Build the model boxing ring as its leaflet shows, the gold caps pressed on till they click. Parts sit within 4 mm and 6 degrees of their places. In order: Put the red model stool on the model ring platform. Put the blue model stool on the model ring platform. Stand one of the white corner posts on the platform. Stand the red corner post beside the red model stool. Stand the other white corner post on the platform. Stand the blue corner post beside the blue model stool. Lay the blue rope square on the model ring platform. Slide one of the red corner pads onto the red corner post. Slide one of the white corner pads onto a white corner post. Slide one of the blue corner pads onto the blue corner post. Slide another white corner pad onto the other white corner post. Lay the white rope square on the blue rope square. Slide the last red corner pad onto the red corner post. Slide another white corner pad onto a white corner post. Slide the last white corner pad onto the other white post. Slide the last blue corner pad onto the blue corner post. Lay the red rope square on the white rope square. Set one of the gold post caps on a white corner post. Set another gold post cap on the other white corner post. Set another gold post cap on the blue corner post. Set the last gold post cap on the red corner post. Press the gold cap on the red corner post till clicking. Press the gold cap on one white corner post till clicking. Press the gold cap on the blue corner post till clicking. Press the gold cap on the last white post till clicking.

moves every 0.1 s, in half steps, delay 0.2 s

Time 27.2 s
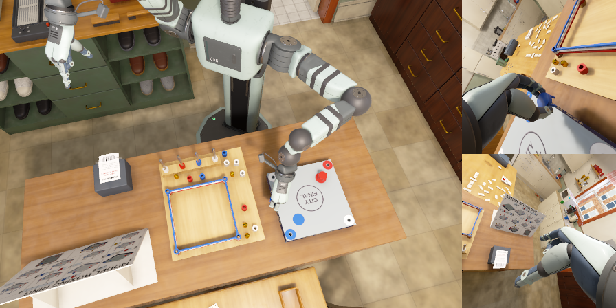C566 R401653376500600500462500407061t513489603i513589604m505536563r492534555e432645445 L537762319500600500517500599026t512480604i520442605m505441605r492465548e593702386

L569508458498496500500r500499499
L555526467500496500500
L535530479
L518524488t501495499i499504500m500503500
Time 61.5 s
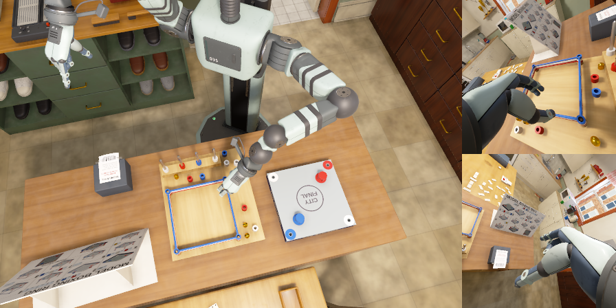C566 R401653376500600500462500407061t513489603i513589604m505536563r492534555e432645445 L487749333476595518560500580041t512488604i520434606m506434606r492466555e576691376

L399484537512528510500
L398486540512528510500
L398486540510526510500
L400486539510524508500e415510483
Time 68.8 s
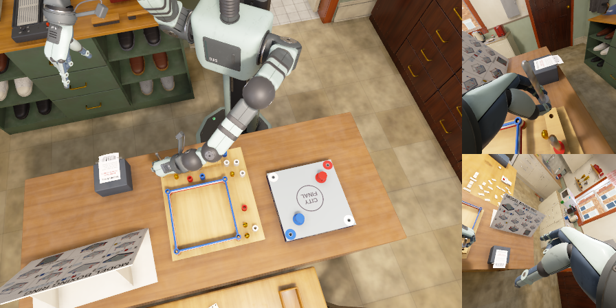C566 R400653376500600500462500407061t513489603i513589604m505536563r492534555e432645445 L432754355477585547589499545014t513475604i521449605m506448605r492466548e516677377

L591488477500482500500
L603500474498478500500e558470507
L609504473498474498500e561472509
L609506473500472498500e565476510
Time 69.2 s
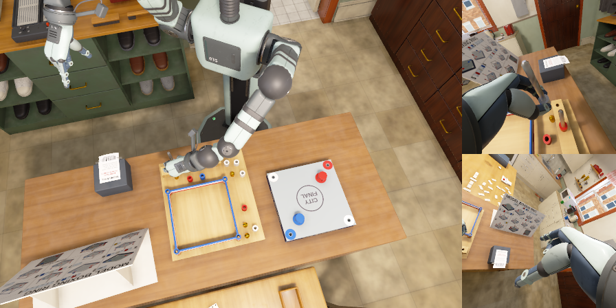C566 R400653376500600500462500407061t513489603i513589604m505536563r492534555e432645445 L446747351472585545585500553014t513475604i521449605m506448605r492465547e527669379

L609508473500470498500
L609508473500468498500
L609506473498466498500
L609506473498464498500
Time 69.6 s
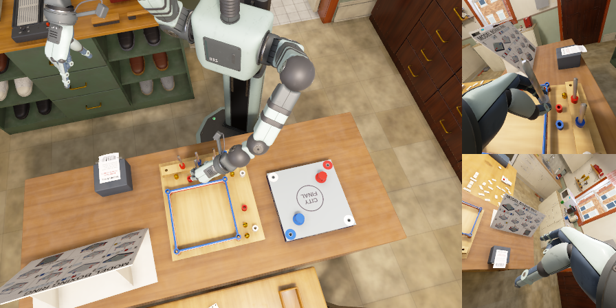C566 R400653376500600500462500407061t513489603i513589604m505536563r492534555e432645445 L469748344464585538572500569014t513475604i521449605m506448605r492465547e541663381

L607506474500464498500
L605506474500464498500
L605506476500462498500
L605506476500462498500
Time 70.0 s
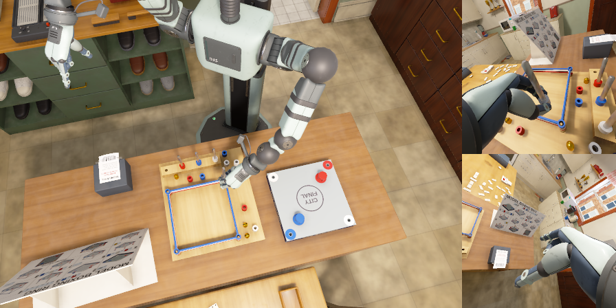C566 R400653376500600500462500407061t513489603i513589604m505536563r492534555e432645445 L491750338456586527552500585014t513475604i521449605m506448605r492465547e555660385

L603506474500462498500
L601506475499462496500
L601506477499462496500
L603506476500462498500
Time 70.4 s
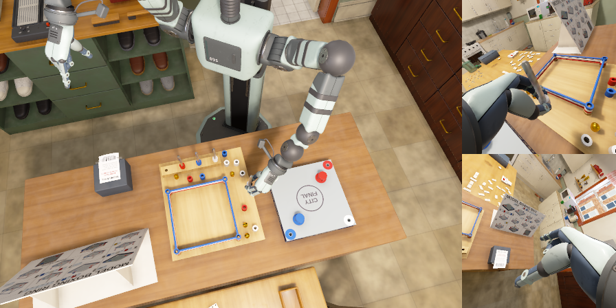C566 R401653376500600500462500407061t513489603i513589604m505536563r492534555e432645445 L513752332451586514527500596014t513475604i521449605m506448605r492465547e566659390

L603506474500462498500
L603506474500464498500
L605506474499464496500
L605508474499464496500
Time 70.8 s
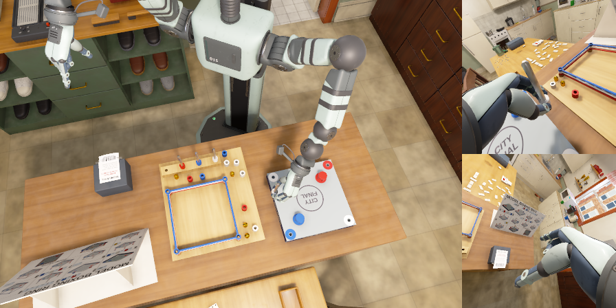C566 R401653376500600500462500407061t513489603i513589604m505536563r492534555e432645445 L538754325451587498496500600014t513475604i521449605m506448605r492465547e574660395

L605506474500464498500e509510496
L605504474500466498500e500510490
L603504474500468498500e504514487
L603506474500470498500
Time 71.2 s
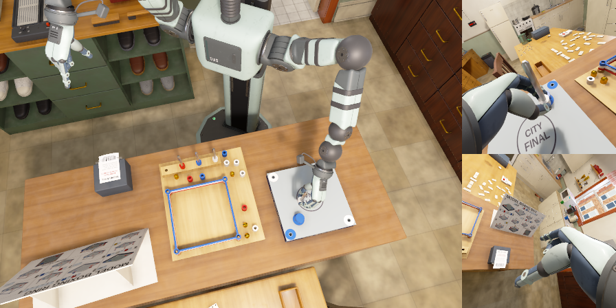C566 R401653376500600500462500407061t513489603i513589604m505536563r492534555e432645445 L561755318454588486470500596014t513475604i521449605m506448605r492465547e577661395

L605506474500472498500
L603506474500476498500
L597508475500478498500
L580518481500482498500
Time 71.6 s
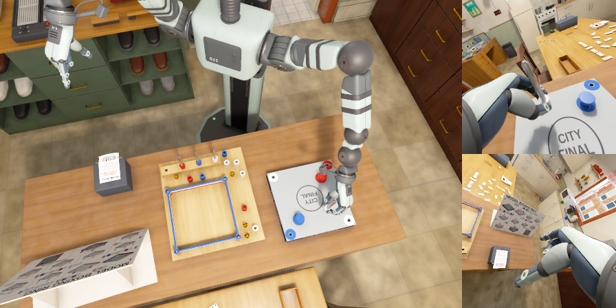C566 R400653376500600500462500407061t513489603i513589604m505536563r492534555e432645445 L580757313458588478453500588014t513475604i521449605m506448605r492465547e580665394

L561528486500488498500
L539528493500494500500
L522522496500496500500
L508510500
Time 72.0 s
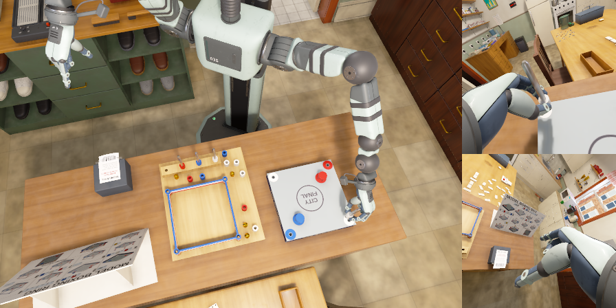C566 R401653376500600500462500407061t513489603i513589604m505536563r492534555e432645445 L598761308462589473442500582014t513475604i521449605m506448605r492465547e585672391

hold
hold
hold
hold
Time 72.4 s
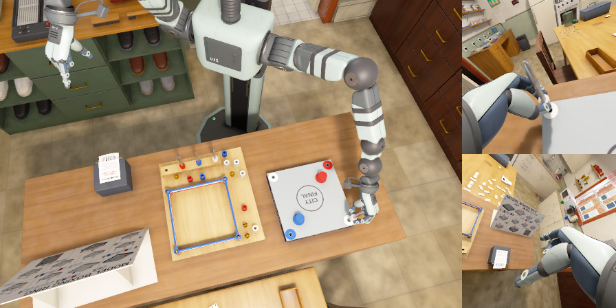C566 R401653376500600500462500407061t513489603i513589604m505536563r492534555e432645445 L601764307463589473441500581014t513475604i521449605m506448605r492465547e586676390

hold
L498498502
L496496501
hold
hold
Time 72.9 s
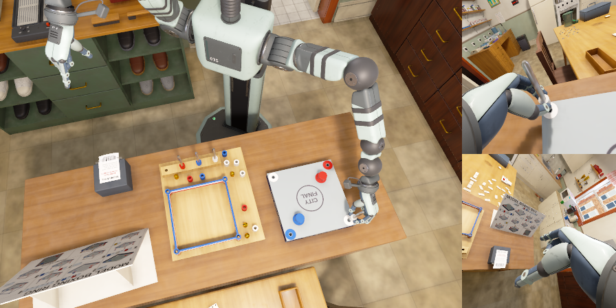C566 R401653376500600500462500407061t513489603i513589604m505536563r492534555e432645445 L601764307463589473441500581014t513475604i521449605m506448605r492465547e586676390

L499498504
hold
L501500504498500500500
L503502506495500505500
L503504506495500505500
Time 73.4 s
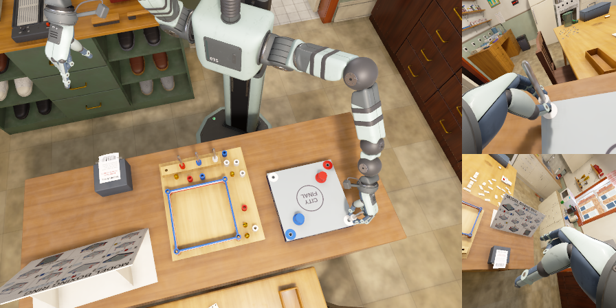C566 R401653376500600500462500407061t513489603i513589604m505536563r492534555e432645445 L600764307463589473441500581014t513475604i521449605m506448605r492465547e586675390

L501506506
L498508502
L498512502
L498510502
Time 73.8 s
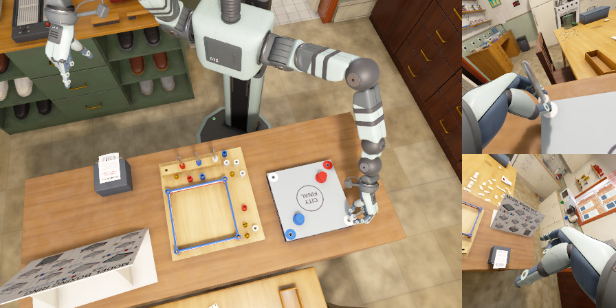C566 R401653376500600500462500407061t513489603i513589604m505536563r492534555e432645445 L601766307461587470441501581014t513475604i521449605m506448605r492465547e588677391

hold
Lt503483494i497511496m499509496r500499500
L499498504
hold
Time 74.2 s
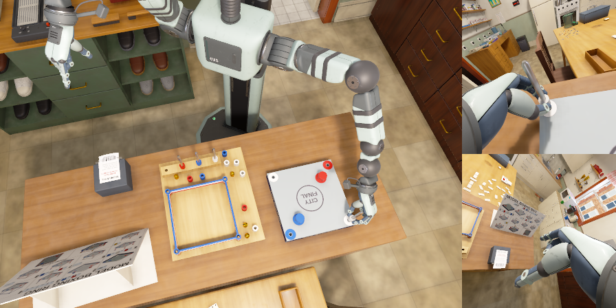C566 R401653375500600500462500407061t513489603i513589604m505536563r492534555e432645445 L601768307461587470441501581014t513475604i520449605m506448605r492464547e588679390

hold
L499514504
L499528504
L499526504
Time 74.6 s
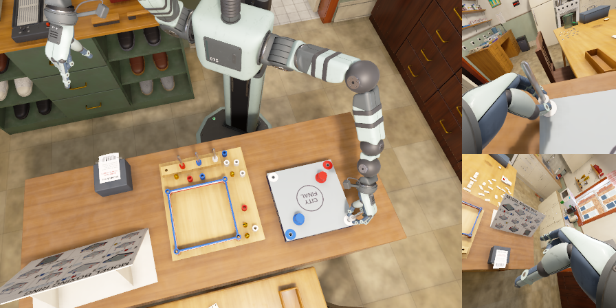C566 R401653376500600500462500407061t513489603i513589604m505536563r492534555e432645445 L601768307461587470441501581014t513475604i519449605m505448605r492464547e588679390

L499514504
L499506504
hold
Lt501483495i499510497
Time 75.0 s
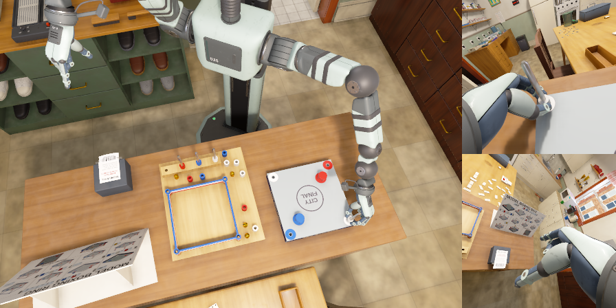C566 R401653375500600500462500407061t513489603i513589604m505536563r492534555e432645445 L601773307461587470441501581014t514475604i519449605m505448605r492464547e589683389

hold
Lt500487496i499508497m500506497
L499498504t500496499i499503499m500502499
Lt500501500i499500500m500499500
L499496504i499499500
Lt500501500m500499500
Li500499500
